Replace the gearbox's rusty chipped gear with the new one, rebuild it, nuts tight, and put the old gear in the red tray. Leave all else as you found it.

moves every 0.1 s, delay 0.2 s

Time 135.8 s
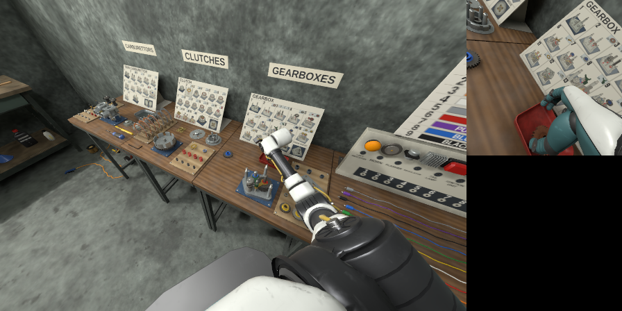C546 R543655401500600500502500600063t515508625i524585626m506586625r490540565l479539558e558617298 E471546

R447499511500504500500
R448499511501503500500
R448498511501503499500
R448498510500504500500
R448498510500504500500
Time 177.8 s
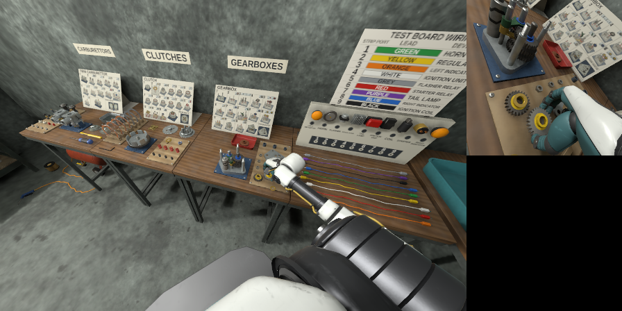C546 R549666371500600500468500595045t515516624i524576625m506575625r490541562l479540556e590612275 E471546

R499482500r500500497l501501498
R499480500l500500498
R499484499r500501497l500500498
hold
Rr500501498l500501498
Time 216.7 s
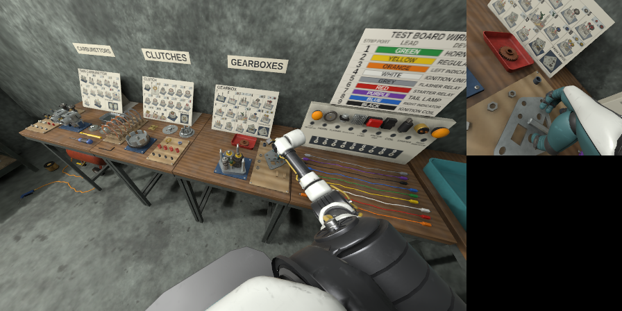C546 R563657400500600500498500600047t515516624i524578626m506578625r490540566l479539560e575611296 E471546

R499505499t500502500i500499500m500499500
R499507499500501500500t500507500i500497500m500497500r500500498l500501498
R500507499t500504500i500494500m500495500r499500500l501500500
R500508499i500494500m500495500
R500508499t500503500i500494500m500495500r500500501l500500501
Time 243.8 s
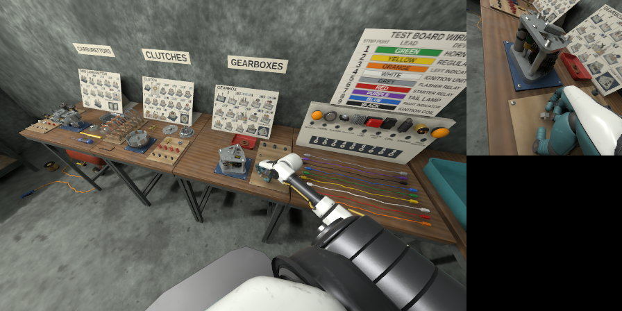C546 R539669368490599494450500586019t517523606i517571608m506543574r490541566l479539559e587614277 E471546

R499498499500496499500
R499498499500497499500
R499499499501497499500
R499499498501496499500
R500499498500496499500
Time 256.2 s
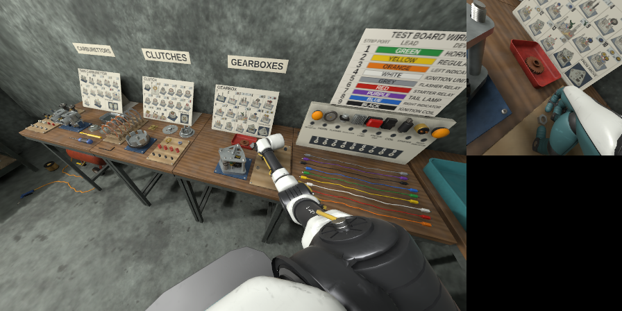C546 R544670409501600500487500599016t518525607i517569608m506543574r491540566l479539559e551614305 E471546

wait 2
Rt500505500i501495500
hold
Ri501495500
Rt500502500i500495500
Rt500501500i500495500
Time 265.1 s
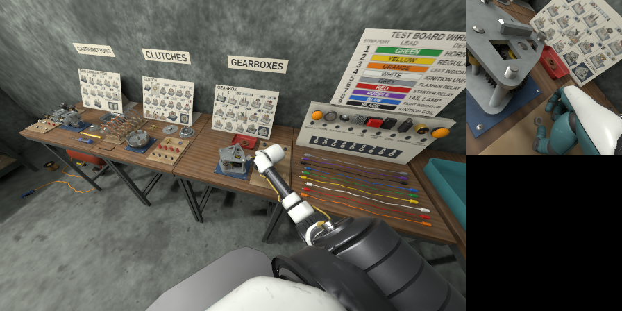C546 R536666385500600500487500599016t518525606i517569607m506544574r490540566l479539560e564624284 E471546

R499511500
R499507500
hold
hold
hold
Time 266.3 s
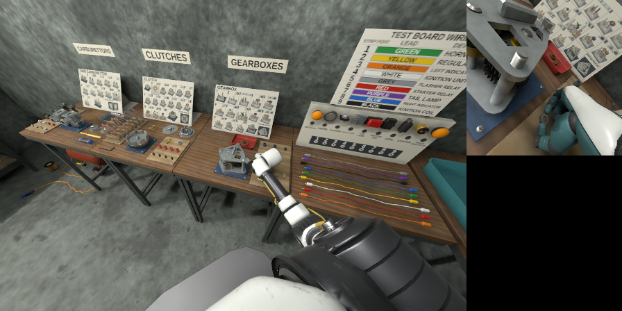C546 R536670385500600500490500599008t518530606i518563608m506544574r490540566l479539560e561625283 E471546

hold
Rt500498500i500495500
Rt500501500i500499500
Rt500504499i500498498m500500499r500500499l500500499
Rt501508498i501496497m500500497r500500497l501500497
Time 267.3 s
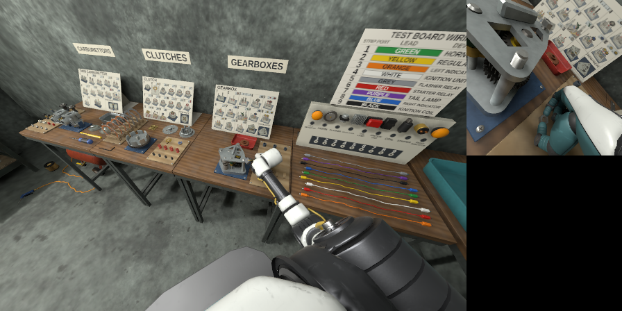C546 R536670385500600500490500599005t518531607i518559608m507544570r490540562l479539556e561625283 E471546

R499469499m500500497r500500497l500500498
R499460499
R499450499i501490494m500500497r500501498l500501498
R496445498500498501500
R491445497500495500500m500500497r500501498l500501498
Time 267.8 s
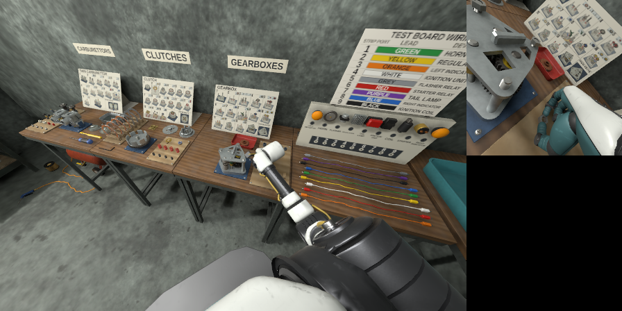C546 R536656385500600500490500599005t518531607i519559609m507544566r490540559l479539554e566622286 E471546

R483457493500490500500
R474476490499485500500
R468491487499482500500t499506496m500501499r499502499l500501499
R466497487500481500500
R468499488500482500500
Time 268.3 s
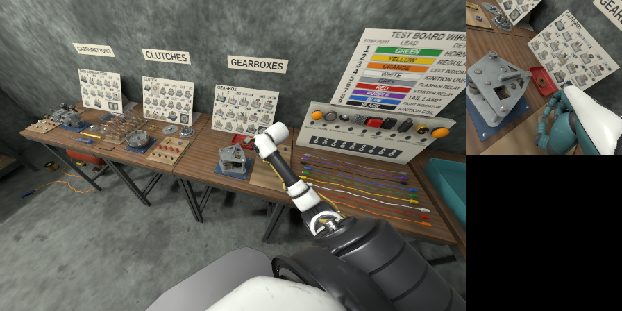C546 R528636382500600500473500596005t519531607i518559609m507544563r491541557l478541551e565620291 E471546

R473500489500484500500
R481504492500488500500
R490510495500494500500
R495512498
R499506499500499501500
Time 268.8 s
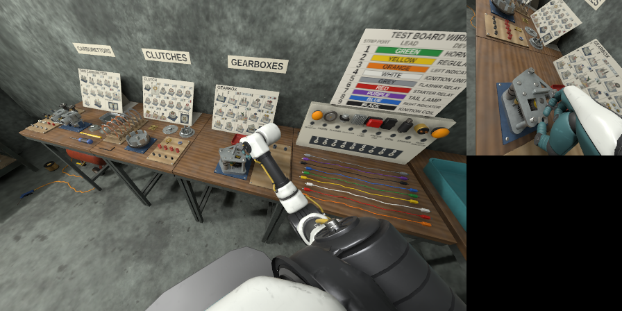C546 R515638377500600500448500585006t519531607i518559609m507545562r490542556l478542551e558623290 E471546

R499500499
R499498499500500500500
hold
R499498499
hold
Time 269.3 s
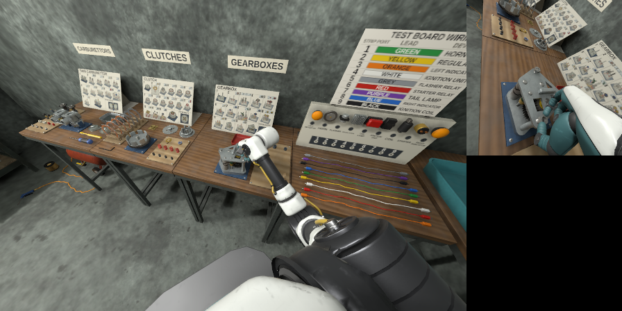C546 R515640377500600500448500585006t519531607i518559609m507545562r490542556l478542551e557623290 E471546

R500500499
R500502499
R500504499
R499504499
R499498499
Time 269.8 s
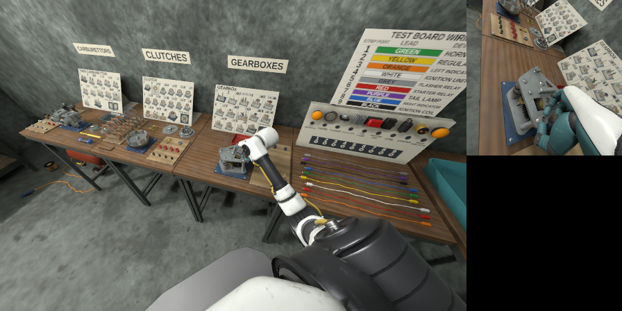C546 R515641377500600500448500585006t519531607i518559609m507545562r490542556l478542551e558624289 E471546

Rt498505496r500501500
R500496499
hold
hold
hold
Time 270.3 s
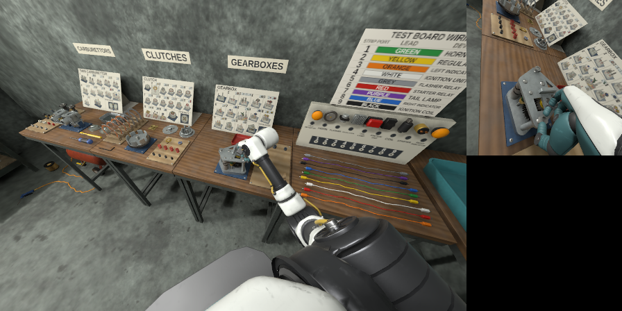C546 R515641377500600500448500585005t518531607i518559609m507545562r490543556l478542551e558623289 E471546

hold
R500499499
R501500499
hold
hold
R500499500
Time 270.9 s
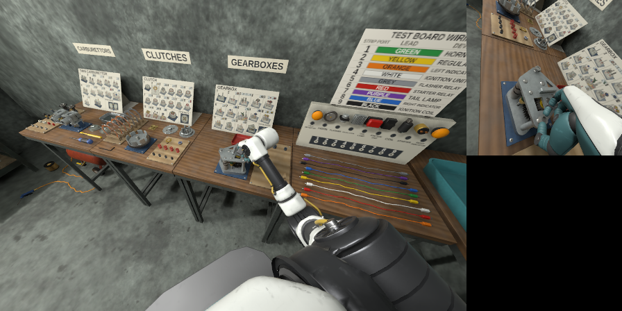C546 R515641377500600500448500585005t518532607i518559609m507545562r490543556l478542551e558623289 E471546

R499499500
hold
R498499499
R498499498
hold
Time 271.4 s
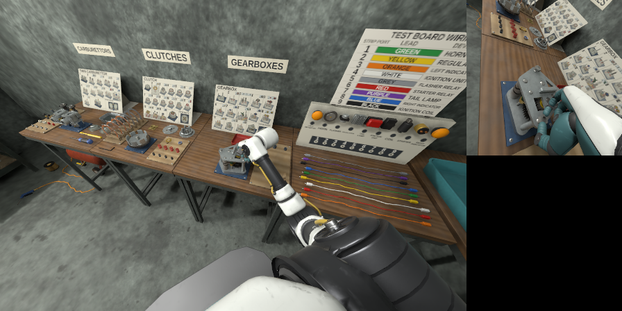C546 R515642377500600500448500585005t518531607i518559609m507545562r490543556l478542551e557624289 E471546

R499498497
R500498497
R501499498
R502499499
hold
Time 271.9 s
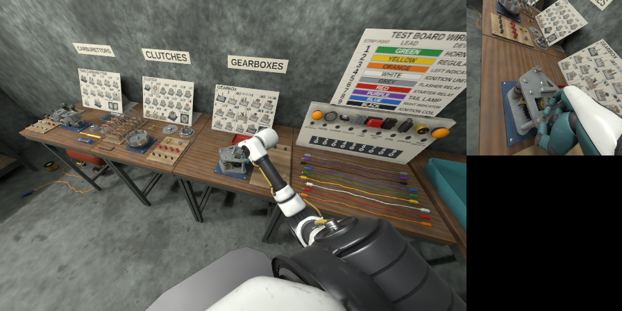C546 R515642376500600500448500585005t518532607i518559609m507545562r490543556l478542551e558624289 E471546

R501499500
hold
R500499500
R500499499
R500499499
hold
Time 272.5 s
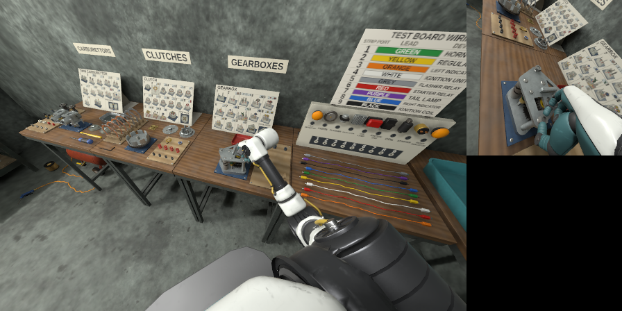C546 R515642377500600500448500585005t518532607i518559609m507545562r490543556l478542551e558624289 E471546

hold
R500500499
R500501499
R500502499
R500502499
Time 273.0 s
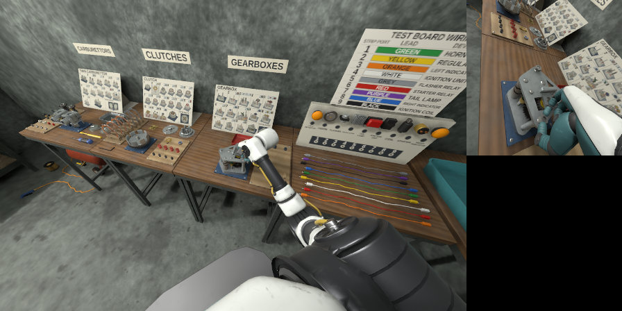C546 R515642377500600500448500585005t518532607i518559609m507545562r490543556l478542551e558624289 E471546

R500503499
R500499499
hold
Rt497504497i502489494
hold
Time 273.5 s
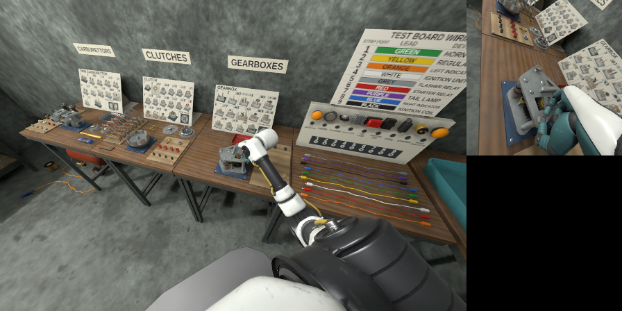C546 R515642377500600500448500585005t518532607i518559609m507545562r490543556l478542551e558624289 E471546

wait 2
R501498499
hold
R502499499
R502499500
R501499501
R500499501
R499499501
R498499500
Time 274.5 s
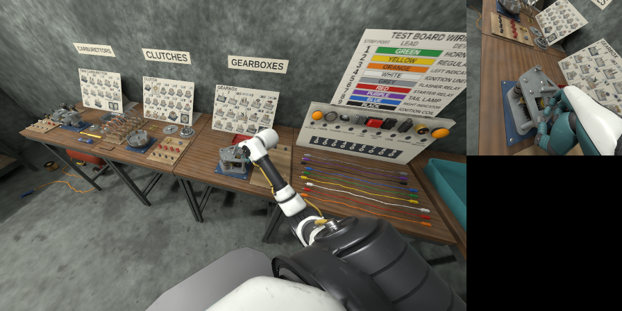C546 R515642377500600500448500585005t518532607i518559609m507545562r490543556l478542551e558624289 E471546

R498499499
R498499498
R499500497
R500500497
R502500497
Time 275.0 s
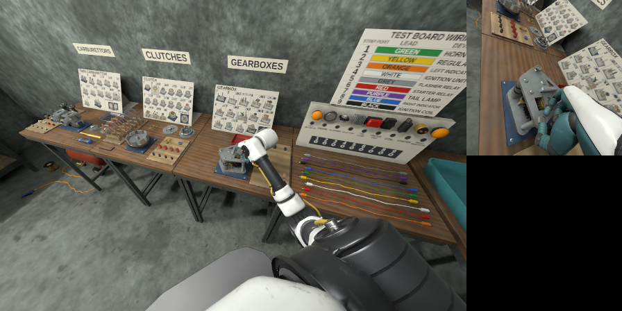C546 R515642377500600500448500585005t517532607i518559609m507545562r490543556l478542551e557624289 E471546

R503500498
R503500499
R502500500
hold
R501501500
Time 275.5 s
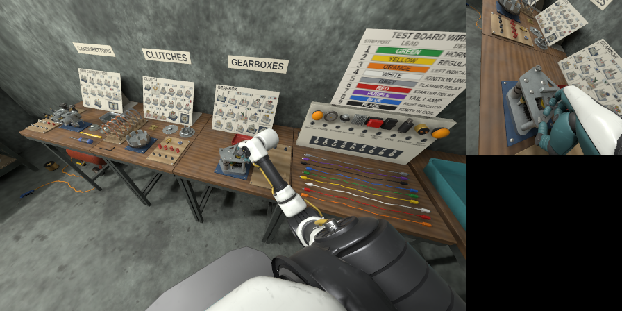C546 R515642377500600500448500585005t517532607i518559609m507545562r490543556l478542551e559624289 E471546

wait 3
R500501499
hold
Ri503488493
hold
hold
R500501499
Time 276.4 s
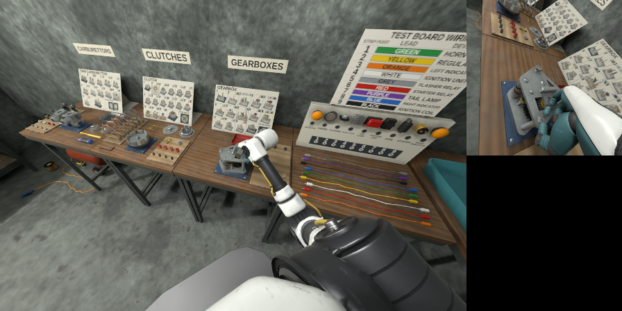C546 R515642377500600500448500585005t517532607i519559609m507545562r490543556l478542551e558624289 E471546

Rt498503499i500491495
Rt499501499i499497498
R500500499t500499500i500501500
Rt500496500i500503500
R499498499t500494500i501505500
R499493499t498484501i499519499m500499505r500498503l500499504
R499487499t497482510i497526510m500498507r500497504l500499503
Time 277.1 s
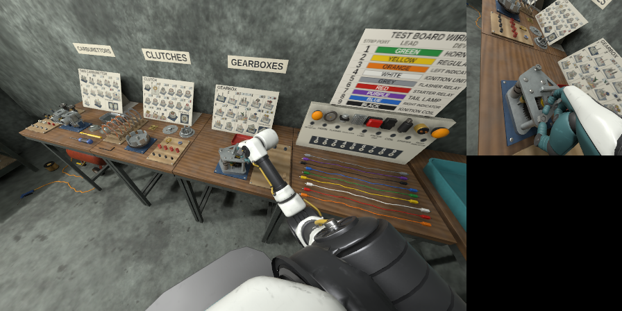C546 R515643377500600500448500585012t518527606i521563609m507545563r490543556l478542551e558624289 E471546

R499483499t498479516i496523516m500498508r500498506l501498506
R499482498500501500500t500484515m500500506r500499503l500500503
R499485497500503500500t500490508i498504506m500500505r500500502l500500503
R500490496500504500500i498502502r500500502l500500502
R499494495500506500500t500499501
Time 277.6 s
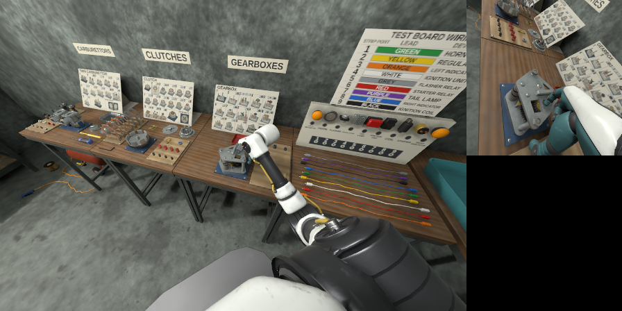C546 R515636376500600500449500586050t516502624i517590625m507543572r490540562l478540556e558622291 E471546

R500496494500508500500t501499500r500500502
R500497493500509500500t499500500r500500502l501500501
R499497492500510499500t499500500r500500502
R499497491500511499500r500500502
R499497491500511500500l500499501
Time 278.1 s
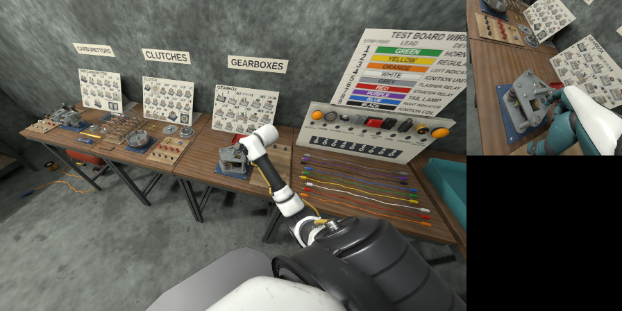C546 R515634374500600500462500592051t515501624i515592626m507543574r490540565l479540559e554625288 E471546

R500497492500510500500
R500498493500508500500
R500499494500507500500
R500500495500506500500
R499503497500504499500
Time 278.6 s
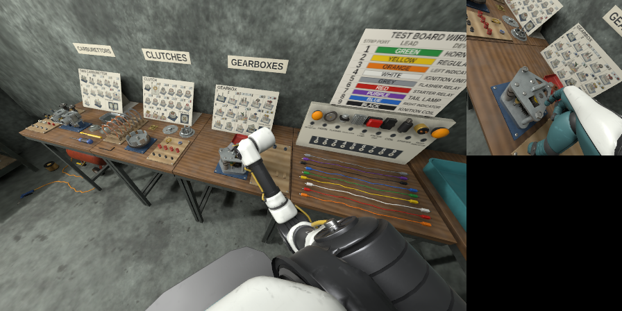C546 R516634370499600500478500598051t515501624i515592626m507543574r490540566l478539560e549627285 E471546

R499505498
R499504499
hold
hold
R499498499
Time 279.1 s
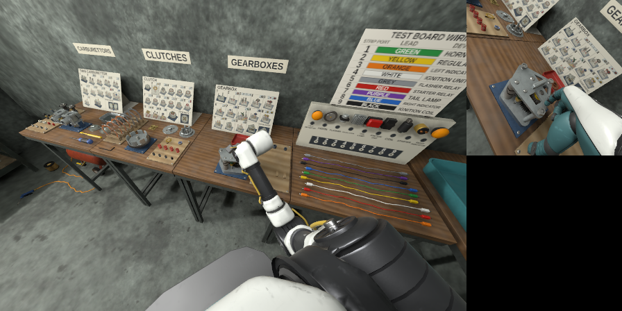C546 R516636370500600500482500598051t515501624i515592626m507543574r490540566l478539560e548628283 E471546

hold
R499501499
R499506498
R499508496
R500505493
R503501492
R508499493
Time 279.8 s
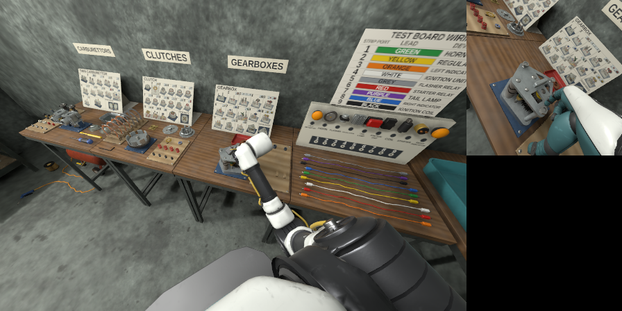C546 R516639368500600500481500598052t515501624i515593626m507543574r490540566l478539560e548629281 E471546

R510499492
R508499488i500494500
R501499486i500492501
R494498486i501491501
R485498490i502490502
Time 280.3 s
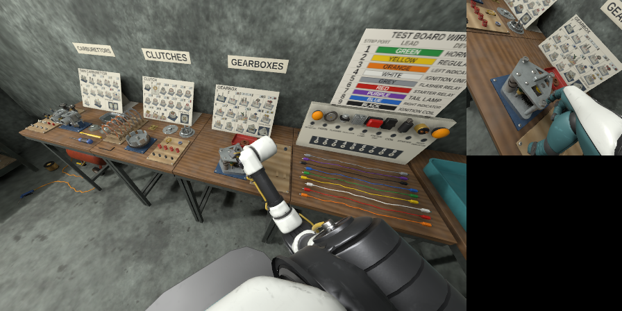C546 R519639364500600500482500598054t515501624i513597624m507543574r490540566l478539560e553630277 E471546

R479497496
R479498503i504498501
R488498510i501503500
R500500512i500504499
R511500511i500505499
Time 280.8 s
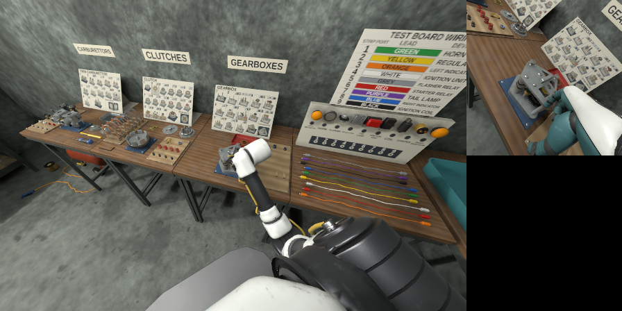C546 R513639363500600500482500598049t515501624i515587626m507543574r490540566l478539560e543631277 E471546

R516500506
R516499500i498503500
R513499494
R507499488i497495501
R500499486i498493501
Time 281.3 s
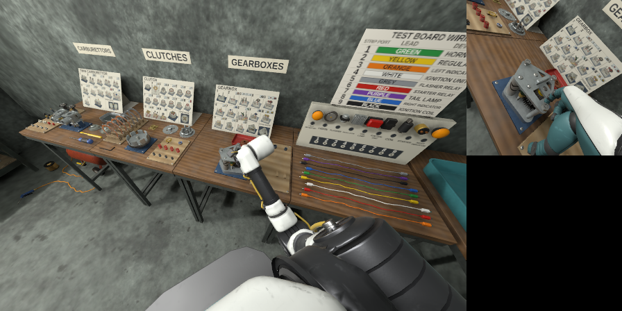C546 R518639367500600500481500598054t515501624i516598625m507543574r490540566l478539560e553629279 E471546

R493498486i500491501
R486498490i502490501
R480497495
R478498502i504497501
R486499509i502502500
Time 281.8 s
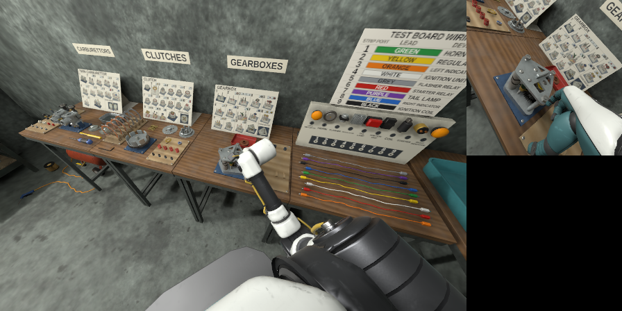C546 R516639362500600500483500598049t515501624i512587625m507543574r490540566l478539560e546631276 E471546

R499500512i501504500
R511501511i500504500
R516500506
R516499500i498502500
R512499493i497498500
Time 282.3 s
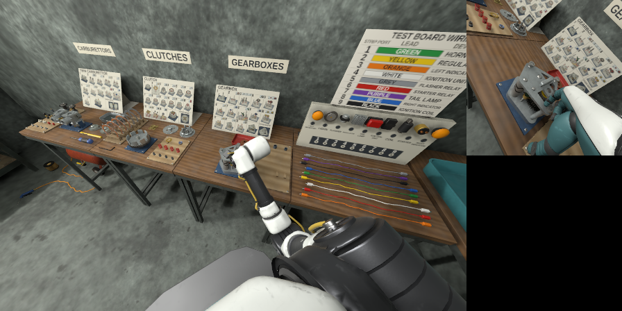C546 R516639367500600500481500598052t515501624i517594626m507543574r490540566l478539560e549630280 E471546

R507499488i497495500
R500499486i499494500
R493498486i500492501
R486498489
R479497495i503494501
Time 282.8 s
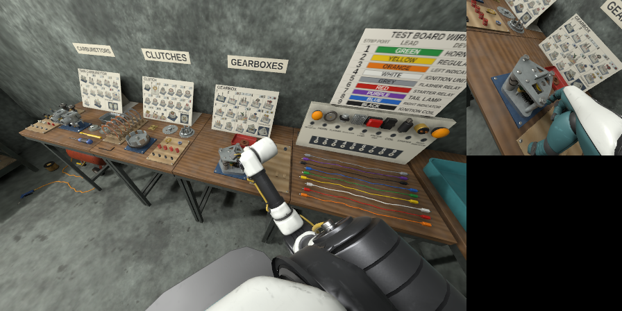C546 R518639363501600500482500598052t515501624i511594624m507543574r490540566l478539560e552630276 E471546

R478498503i504498501
R486499510i503502500
R499500512i501503500
R511500510i500504500
R513500506
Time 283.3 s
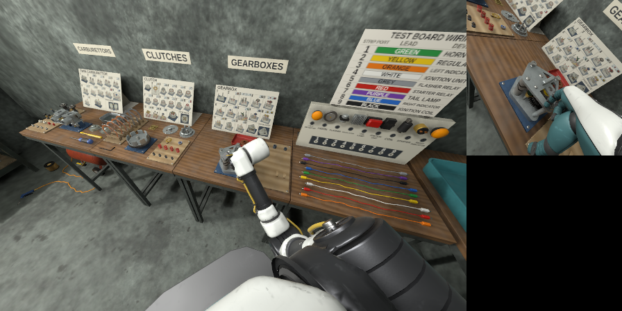C546 R512639365500600500482500598050t515501624i516589626m507543574r490540566l478539560e544631278 E471546

R508499502
Ri497498500
hold
hold
Ri498496500
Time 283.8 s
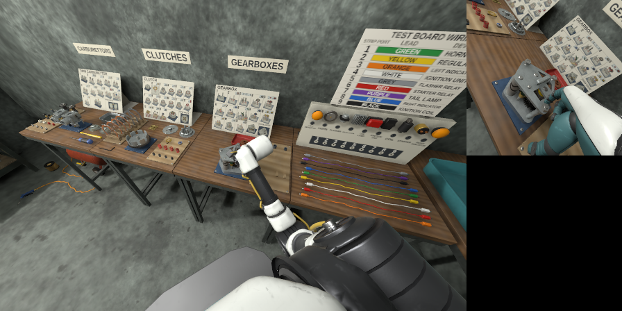C546 R516640368500600500481500598053t515501624i516595625m507543574r490540566l478539560e549630280 E471546

R503499497i498495500
R508499495
R510499492i499494500
R507498488
R500498485i501493501
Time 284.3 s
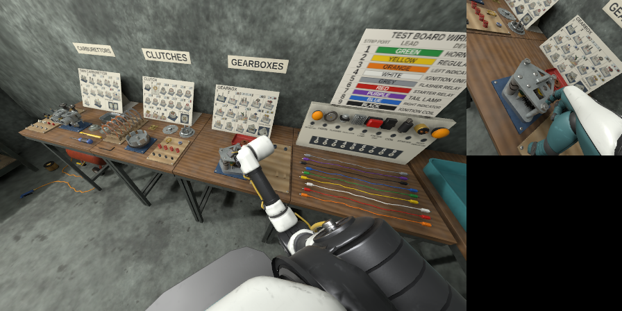C546 R519640367500600500481500598053t515501624i513595625m507543574r490540566l478539560e553629279 E471546

R492498486
R485498490i503496501
R480497497
R481497504i504502500
R489498509i501504500
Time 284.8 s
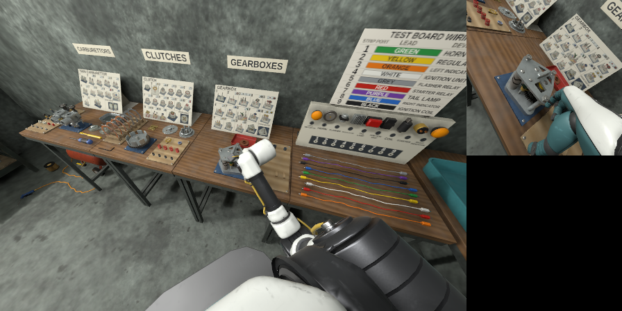C546 R515639362500600500482500598049t515501624i515587626m507543574r490540566l478539560e546631276 E471546

R500500511i500504500
R510500510i499503500
R515500506
R516499500i498501499
R513499494i497498500
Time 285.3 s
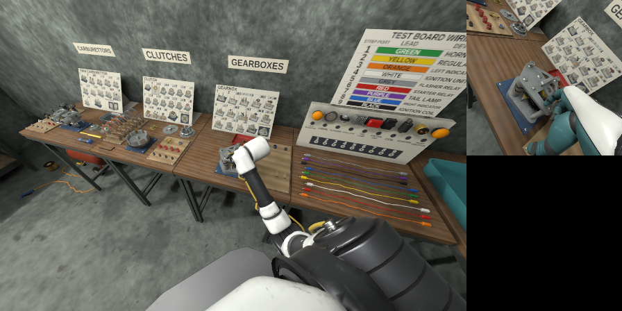C546 R516640367500600500481500598052t515501624i517594625m507543574r490540566l478539560e549630280 E471546

R508499488i497495500
R500498485i498494501
R493498486i500492501
R485498490
R480498496i503494501
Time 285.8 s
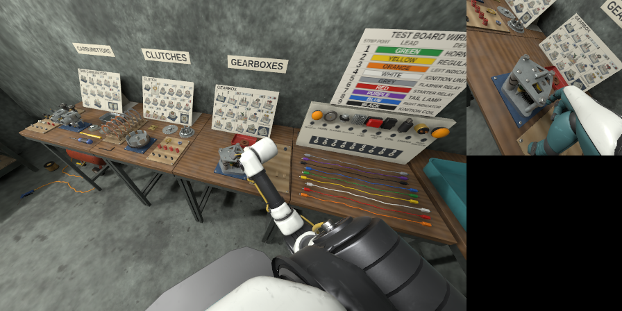C546 R518640363501600500482500598052t515501624i511594625m507543574r490540566l478539560e552630276 E471546

R479498503i504499501
R488498509i502502500
R499499511i501503500
R510500510i500503500
R512500507
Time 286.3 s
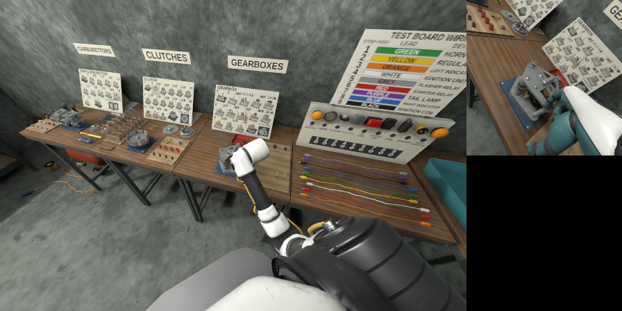C546 R513639365501600500482500598050t515501624i515590626m507543574r490540566l478539560e544631278 E471546

R508500502i498502500
R503500499
Ri497498500
Ri498497500
Ri498496500
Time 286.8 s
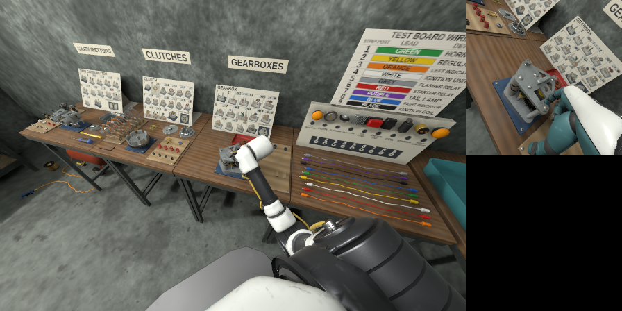C546 R516640368500600500481500598053t515501624i516595625m507543574r490540566l478539560e549630280 E471546

Ri499495500
R502499497
R505499496i499494500
R506499495
R505499493i500493501
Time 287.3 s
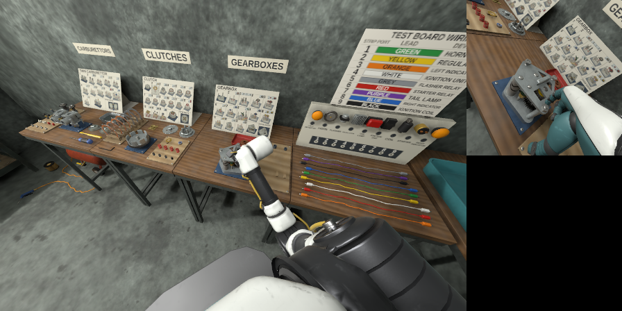C546 R517640367500600500481500598053t515501624i514596625m507543574r490540566l478539560e550630279 E471546

R503498492i500492501
R501499491i501492501
R499499491i502491501
R498500491i502491501
R496501491i503492502
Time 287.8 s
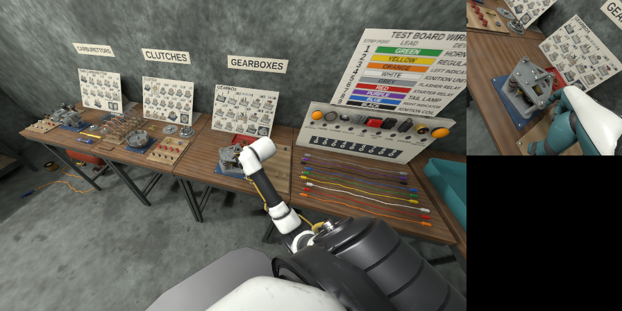C546 R518639365500600501482499598052t515501624i513594624m507543574r490540566l478539560e553630278 E471546

R494501492
R492500494i504496501
R491499497i504500501
R492498499i500505500
R494498500i499506499
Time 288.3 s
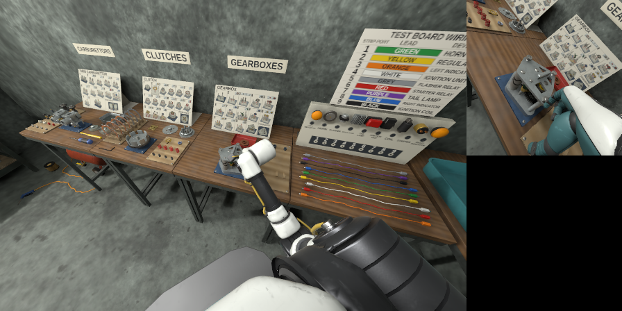C546 R517640363500600500482500598048t515501624i516585626m507543574r490540566l478539560e549631276 E471546

R494497500i498505499
R494497501i499506499
R494498503i499507499
R495499505i500508499
R497500506i500509499
